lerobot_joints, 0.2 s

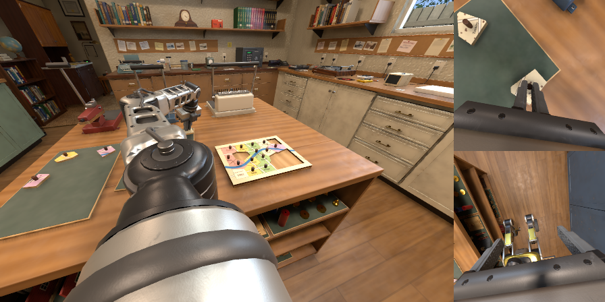R joints 152 40 -108 107 -40 100 -116, 306 -153 331, 0 0 -100, 0 -100 0, 110. L joints 92 108 -95 55 71 -78 -112, 91 823 56, -18 33 -93, 87 49 0, 10. Torso joints 293. Base. Head 72 35. Camera 67 84 404, 25 78 -57, 95 -31 0
{"right_j1.pos": 151.6, "right_j2.pos": 40.1, "right_j3.pos": -108.4, "right_j4.pos": 107.1, "right_j5.pos": -39.8, "right_j6.pos": 100.0, "right_j7.pos": -116.3, "right_grip.pos": 100, "left_j1.pos": 91.9, "left_j2.pos": 108.5, "left_j3.pos": -94.7, "left_j4.pos": 54.6, "left_j5.pos": 70.9, "left_j6.pos": -78.4, "left_j7.pos": -111.7, "left_grip.pos": 9, "t1.pos": 293.2, "forward.pos": 0.0, "left.pos": 0.0, "turn_left.pos": 0.0, "pan.pos": 72.2, "tilt.pos": 34.8}

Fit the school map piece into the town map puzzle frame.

{"right_j1.pos": 151.5, "right_j2.pos": 40.2, "right_j3.pos": -108.4, "right_j4.pos": 107.3, "right_j5.pos": -39.9, "right_j6.pos": 99.8, "right_j7.pos": -116.2, "right_grip.pos": 100, "left_j1.pos": 94.3, "left_j2.pos": 111.1, "left_j3.pos": -91.7, "left_j4.pos": 62.8, "left_j5.pos": 67.4, "left_j6.pos": -82.6, "left_j7.pos": -112.1, "left_grip.pos": 0, "t1.pos": 294.2, "forward.pos": 0.0, "left.pos": 0.0, "turn_left.pos": 0.0, "pan.pos": 72.1, "tilt.pos": 34.9}
